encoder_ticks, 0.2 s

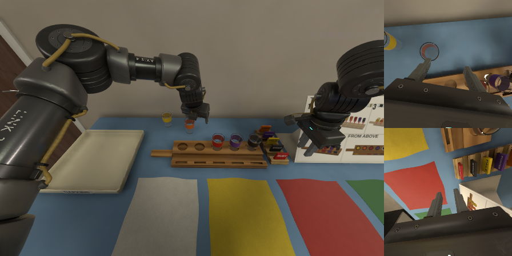R joints 140 47 -134 126 -78 19 -113, 416 -401 983, 0 -18 -98, 100 -1 0, 28. L joints 112 0 -109 85 -62 0 -23, 616 -28 957, 41 -15 -90, -35 -94 0, 80. Torso joints 646. Base. Head 0 43. Camera 133 0 1347, 73 0 -68, 0 -100 0
3639,2588,523,3484,1155,2268,767,28,3325,2049,806,3020,1343,2046,1786,80,646,0,0,2048,2049,2537

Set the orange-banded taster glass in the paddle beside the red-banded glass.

3639,2588,523,3484,1155,2268,767,28,3319,2076,794,3004,1325,2050,1801,80,646,0,0,2048,2047,2537
